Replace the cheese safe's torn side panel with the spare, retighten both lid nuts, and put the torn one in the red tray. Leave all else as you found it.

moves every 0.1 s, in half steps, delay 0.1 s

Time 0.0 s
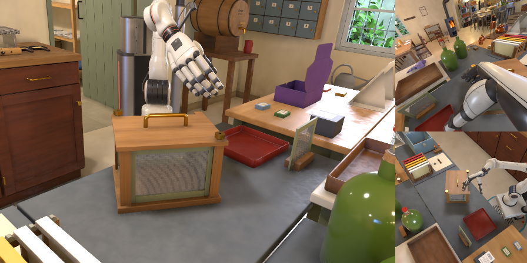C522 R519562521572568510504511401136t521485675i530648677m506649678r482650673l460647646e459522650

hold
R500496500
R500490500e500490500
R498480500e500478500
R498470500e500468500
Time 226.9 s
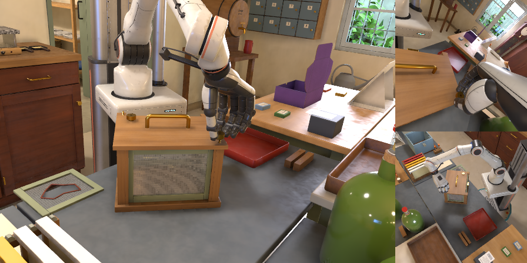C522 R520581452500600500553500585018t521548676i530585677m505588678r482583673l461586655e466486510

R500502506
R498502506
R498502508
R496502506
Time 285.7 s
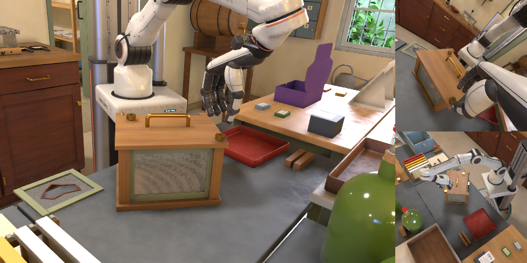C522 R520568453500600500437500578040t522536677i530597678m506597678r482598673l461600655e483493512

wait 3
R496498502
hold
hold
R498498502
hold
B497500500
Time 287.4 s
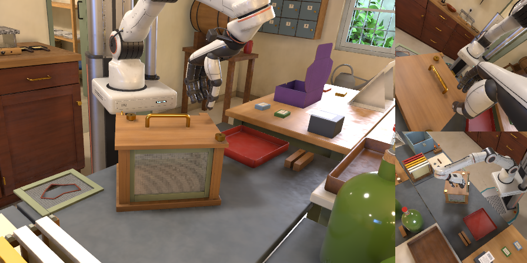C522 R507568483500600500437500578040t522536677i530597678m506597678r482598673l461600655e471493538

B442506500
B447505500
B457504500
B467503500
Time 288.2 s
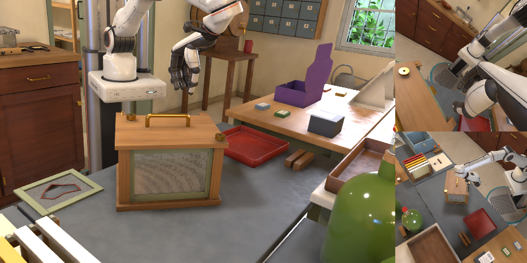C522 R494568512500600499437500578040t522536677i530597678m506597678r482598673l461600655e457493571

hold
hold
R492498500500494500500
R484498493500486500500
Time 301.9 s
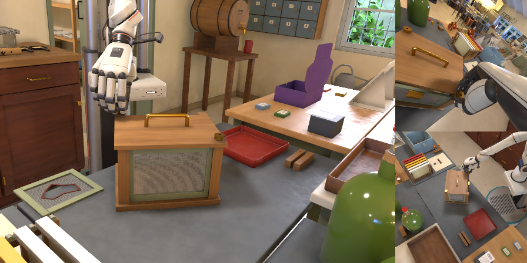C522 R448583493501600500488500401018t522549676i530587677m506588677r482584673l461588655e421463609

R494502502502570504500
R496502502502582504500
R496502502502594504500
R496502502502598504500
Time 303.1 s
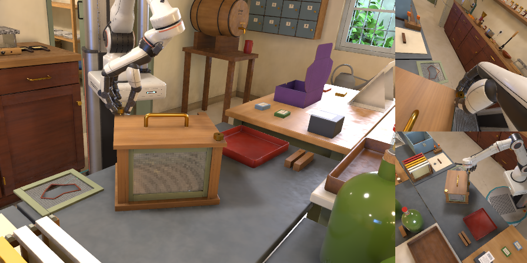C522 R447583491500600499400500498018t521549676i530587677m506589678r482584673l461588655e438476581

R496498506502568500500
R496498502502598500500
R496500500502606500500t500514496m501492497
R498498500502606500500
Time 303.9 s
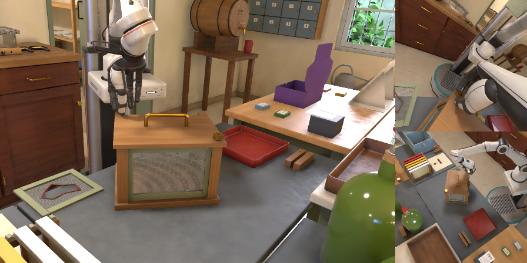C522 R445583492499600500467500595018t520550676i530588677m506590678r482584673l461588655e435495558

R498498500500596496500t499500500i500499500m501500500
R500496500498572496500t499499500i500501500m500501500r500501500l500501500
R500496500498534496500t499498500m500501500r500502500l500502500
Rt499497500i499500499m500501500r500503500l500503500
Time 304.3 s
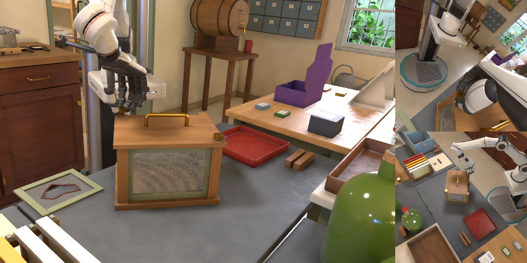C522 R445583492499600501535499594021t521549676i531590678m506592679r482584673l461588655e425494557

Rt499497500i499501499m500502500r500504500l500504500
R500498500t500489500i499507499m500508499r500512500l500512500
Rt501489500i499509499r500512500l500511500
Ri499509500m500503500
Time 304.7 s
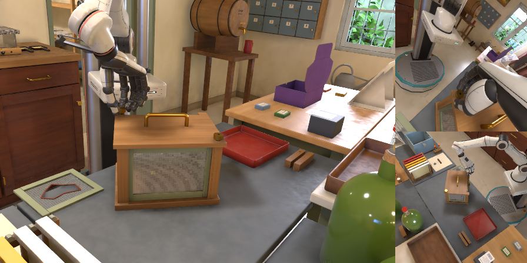C522 R445583492500600501538499592029t520544676i530594678m506595678r482590673l460594655e424493557

Ri500502501
R500498502498478500500i500497501
R502496504498442500500
R504496504498414500500t500499501
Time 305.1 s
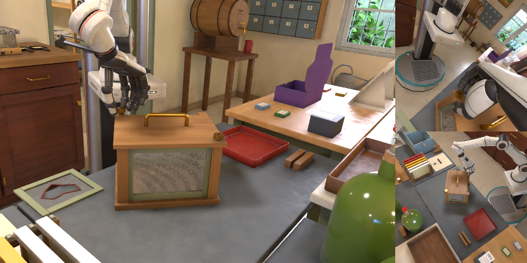C522 R445583492500600500532500595042t521536676i530600678m506598678r482599673l461602655e425493557

R504496502500402502500
R504498500500396502500
R506500500500396502500
R504498502498398502500
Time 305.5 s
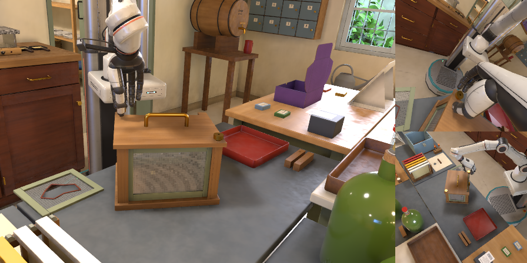C522 R446582492502600500463501593042t521535677i530598678m506598678r482599673l461602655e434494559

R502496504498398502500
R502496504498396502500
R502496504498396502500
R502496504498398502500
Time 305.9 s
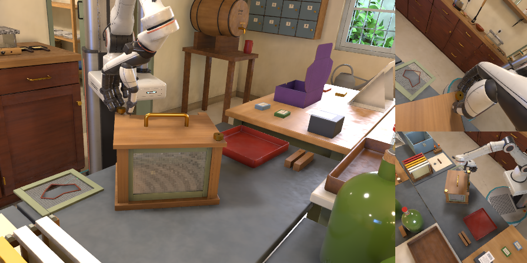C522 R447582492502600500409501541042t521535677i530598678m506598678r482599673l461602655e439483571

R502496504498400502500
R502496504498398502500
R500494506498396500500
R498494506496398498500
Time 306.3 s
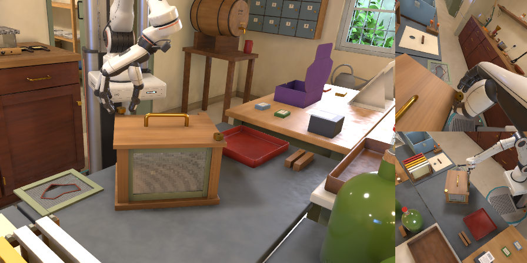C522 R447582492500600501406500465042t521535677i530598678m506598678r482599673l461602655e434471589

R498496506496402498500
R500498508498408498500
R500496506498424498500
R498496504496438498500
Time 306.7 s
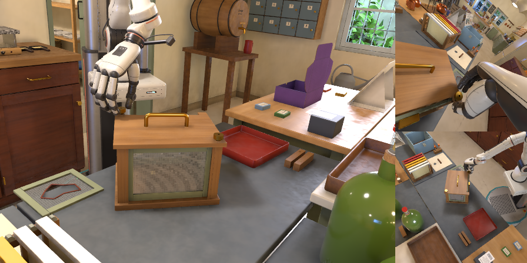C522 R448582493499600502456501410042t521535677i530598678m506598678r482599673l461602655e424464605

R498496504496446496500
R498498502498456496500
R498496500498466498500
R498498502498470498500
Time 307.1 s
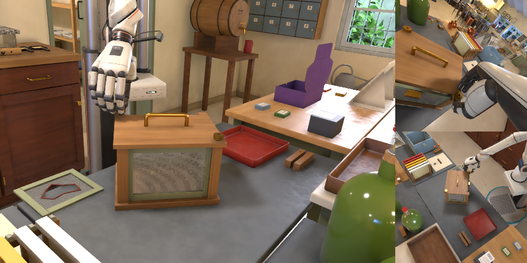C522 R448582494500600501495501400042t521535677i530598678m506598678r482599673l461602655e420462610

R498498502498472498500
R498498502500474498500
R498498502500476498500
R500498500498476498500
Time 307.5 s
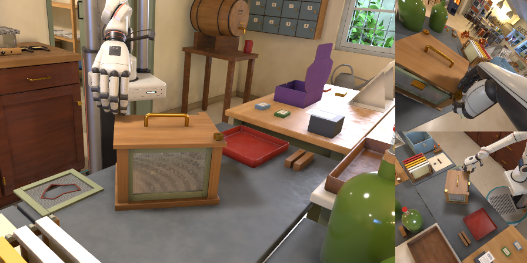C522 R447582494500600501517501401042t521535677i530598678m506598678r482599673l461602655e419462610

R498498500498474498500
R498498502500474498500
R498498502500472498500
R500498500500466498500
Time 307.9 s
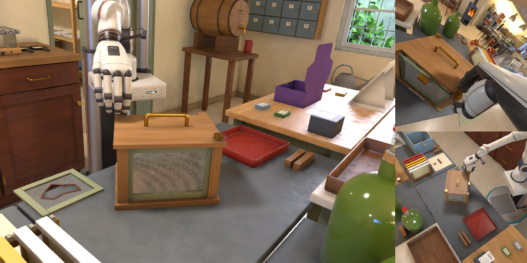C522 R447582494500600500536500407042t521535677i530598678m506598678r482599673l461602655e418463609

R498498500500462498500
R498498500498456498500
R496498500498446498500
R496500500500440498500
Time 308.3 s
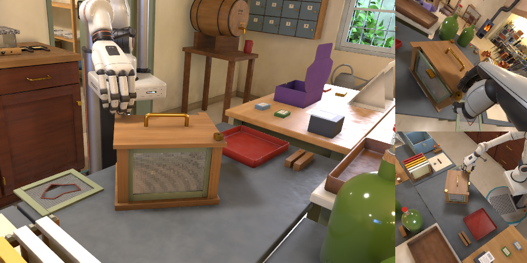C522 R447582494499600500561500421042t521535677i530598678m506598678r482599673l461602655e417464604

R496500500502430498500
R496502500500416498500t500502500i500499500m500499500r500499500l500499500
R494502500500406498500r500496500l500496500
R494504502502402500500t501508498i500497499m500498499r500493500l500494500
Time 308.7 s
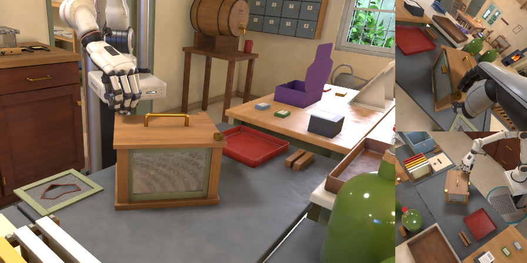C522 R446582493500600498593500464041t521535677i530598678m506598678r482599673l460601655e415468591

R494504500504398500500t500504500i500497500m500497500r500498500l500498500
R496506500504400500500t500508500i500492500m500492500r500495500l501494500
R498506500504428502500t500508500i500490500m500489500r500495500l501494500
R498504502504466502500t500502499i500499499m500500499r500496500l500496500
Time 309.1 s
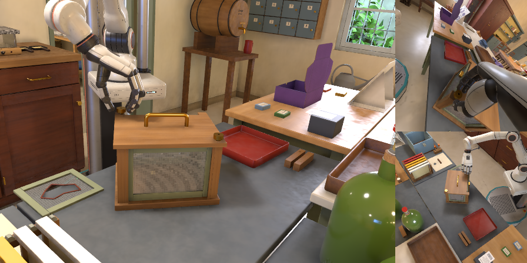C522 R445582493501600498592500538031t521541677i530594678m506594678r482594673l461596655e416479572

Rt501506497i500498498m500503499
Rt501511496i500494498m500502499l500501500
R498500502t501512496i500493498
Rt501511497i500491498m500497499r500499500l500499500
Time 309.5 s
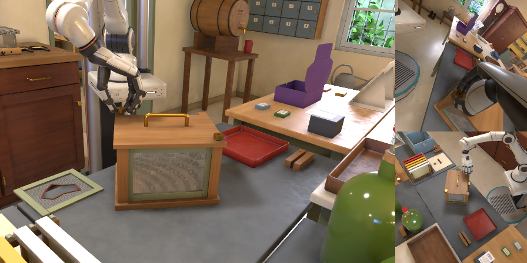C522 R445583493501600499586500552022t522549674i530592677m506592677r482590673l461592655e417482568

R500498502502510502500i499490498m500497500r500498500l500498500
R500498506502548502500
R502496508500586500500m500498500
R502496506498602500500t502512497i500490497m500498499r500499500l500499500
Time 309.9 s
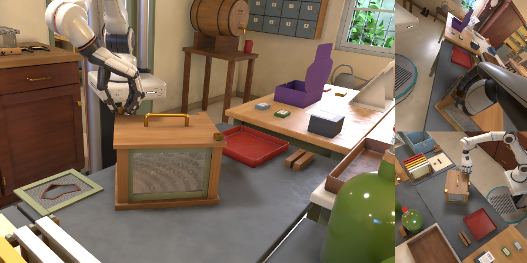C522 R445583493499600501593500537019t521550674i530591678m506589677r482588673l461591655e416480570

R502496504498604500500r500498500
R504496504498600500500l500499500
R504496502498594502500
R504496502496586502500t503514496i499492498l500499500
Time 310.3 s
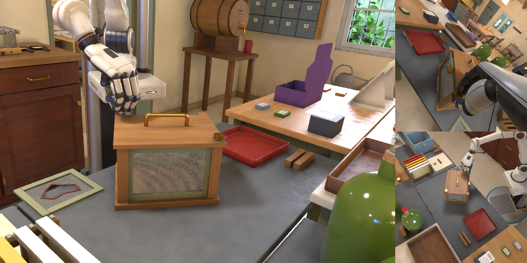C522 R446583494500600502593501463019t520548675i531590677m506588676r482586673l461590655e415469589

R504496502496572502500
R504496500496560502500t504515496m500499500
R502498500498550502500
R502498500498542502500
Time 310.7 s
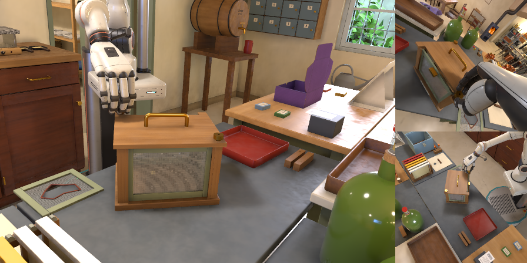C522 R446583494500600501558501419019t520548675i530589677m506588676r482586673l461589655e417464604

R502498498498536502500i499491498
R502498498498530502500
R502498498498526502500
R502498498500526502500
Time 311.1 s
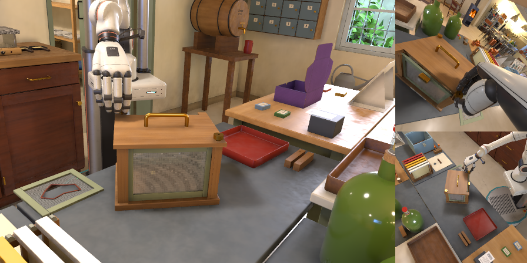C522 R447582494501600501533500406019t521549675i530590678m506588677r482586673l461589655e418463609

R502500498500526502500
R500500498500524502500
R500498498500524502500
R500500498500526502500t505515495
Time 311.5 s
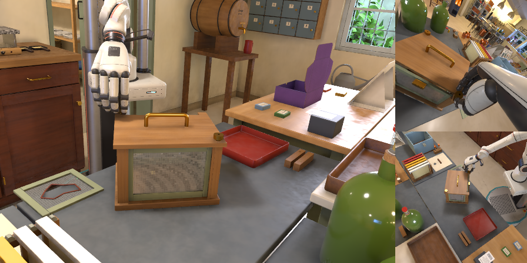C522 R447582494501600501514501401019t521548675i530589678m506588677r482586673l461589655e419462610

R500500498498528504500
R500500498500534504500
R500500496500542502500
R500498496500552502500
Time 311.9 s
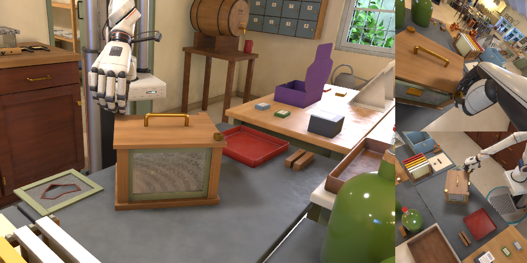C522 R447582494501600500492500400019t521548675i530589678m506587676r482586673l461589655e420462610

R500498496500564502500
R500500494500582504500
R500500494502592504500
R500500494502596504500
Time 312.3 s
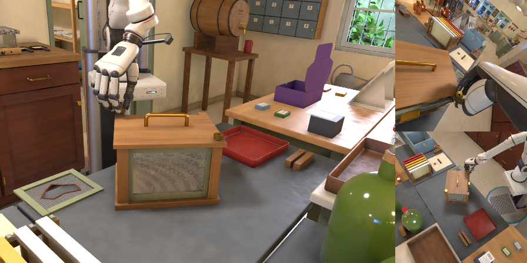C522 R448582494501600500446501416019t522548675i530589678m506587676r482586673l461589655e425464604

R498500494502600502500m500499500
R498500494502604502500t505517496m500498500r500499500l500499500
R496502494504606502500
R496502494504606502500t505517495i499491497m500497499l500499500
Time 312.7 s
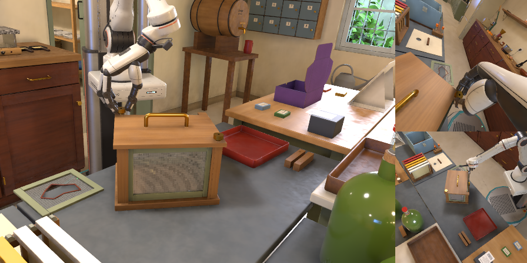C522 R448582492501600499403501476019t521548675i530589678m506587677r482586673l461589655e435472587

R494502496504606502500i499490497r500499500l500499500
R494502496502608500500
R494502498502606500500
R492502500502606500500
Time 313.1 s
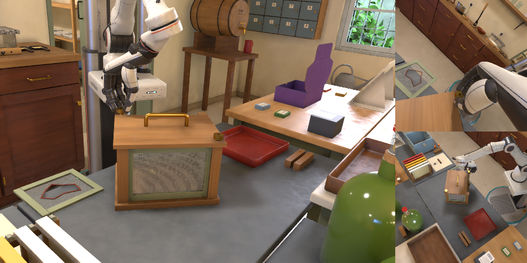C522 R447582492500600499416500554018t522550676i530590678m505588677r482584673l461587655e440486568

R492502500502606498500
R492500502502608498500
R492500504502602498500t503510497i499493498m500498499
R494500504500596498500t501502500i500498500m500499500
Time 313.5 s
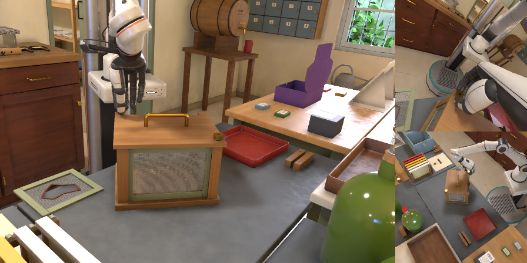C522 R446582492499600500482500598018t522550676i530590678m505587677r482584673l461587655e433495557

R494498506500582498500t500499500i500501500m500501500r500501500l500501500
R496498504500544496500t500499500i500501500m500502500r500502500l500502500
R498498502500514496500t500499500i500502500m500502500r500503500l500503500
Rt500498500i500503500m500502500r500503500l500503500
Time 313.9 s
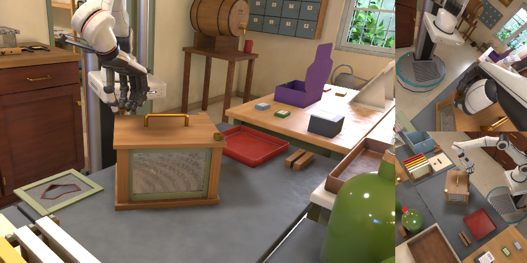C522 R445582492499600500537500593021t522547676i530591678m505589677r482585673l461588655e425493558

Rt500491500i500507500m500507500r500509500l500509500
Rt500489500m500507500r500512500l500512500
Ri500503500m500506501
hold
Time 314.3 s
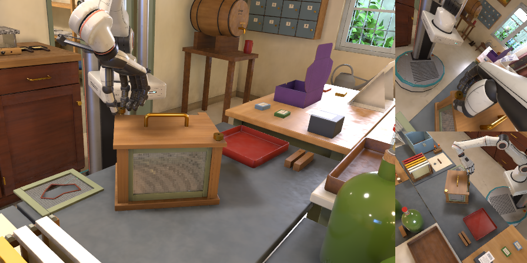C522 R445582492500600500538500592036t522540676i530598678m505595677r482594673l461597655e424493558

R500498502498486500500t500498501l500501500
R500500502498450500500m501501500
R502500502498418500500
R504500500500404500500
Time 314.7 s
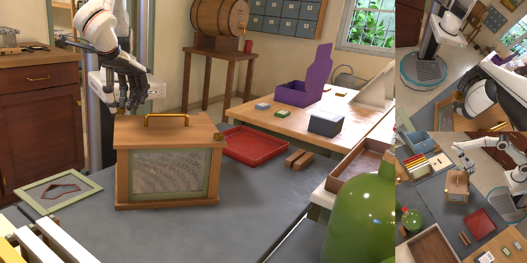C522 R445582492501600500522500598042t522535677i530598678m505598678r482599673l461602655e426494557

R506498500500400502500
R506498500500396502500
R504498502498398504500
R502498502498398504500
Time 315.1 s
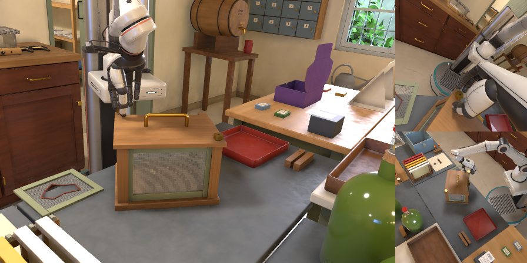C522 R446582492502600500449501586042t522535677i530598678m506599678r482599673l461602655e436492561

R504496502498398502500
R504496502500396502500
R502496502498398502500
R502496504498398500500
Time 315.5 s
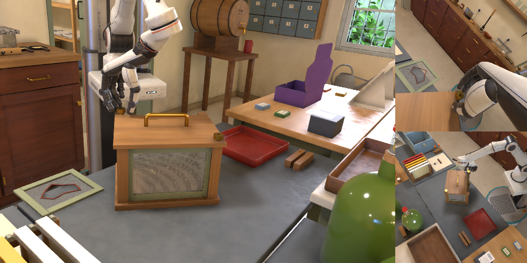C522 R447582492501600500403501526042t522535677i530598678m506599678r482599673l461602655e439481574

R500494506498398500500
R500494506496398500500
R500496506496398500500
R500496506498402498500
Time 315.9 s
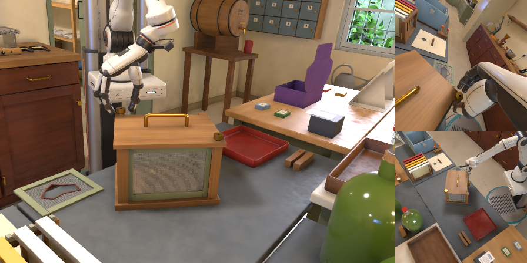C522 R447582492500600501413501451042t522535677i530598678m506599678r482599673l461602655e432469593

R500496506498408498500
R498496504496422498500
R498496504496438498500
R498496504498444496500
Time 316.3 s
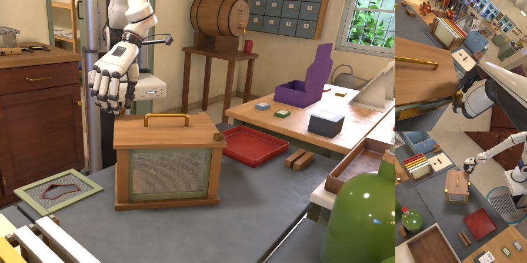C522 R447582493499600501464501407042t522535677i530598678m506599678r482599673l461602655e423463606

R498496502498452496500
R498496500498464498500
R498498502498470498500
R498498502498472498500
